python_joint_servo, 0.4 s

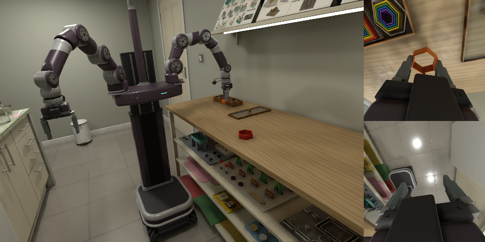R joints 38 42 2 89 0 47 -38, 426 -470 189, 0 0 -100, 0 -100 0, 94. L joints 86 23 49 80 1 29 -20, 92 566 84, 1 -2 -100, 91 -41 1, 60. Torso joints 793. Base. Camera 1365 -305 478, -88 34 -33, 40 91 -10
right.servo_j([0.657, 0.730, 0.041, 1.561, 0.001, 0.813, -0.658])
right.gripper.move(0.094)
left.servo_j([1.493, 0.396, 0.858, 1.394, 0.015, 0.511, -0.355])
left.gripper.move(0.060)
torso.move(0.793)
base.move(0.000, 0.000, 0.000)

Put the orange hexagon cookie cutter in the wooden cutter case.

right.servo_j([0.657, 0.729, 0.041, 1.562, 0.000, 0.811, -0.657])
left.servo_j([1.613, 0.707, 0.656, 1.062, 0.008, 0.723, -0.535])
left.gripper.move(0.055)
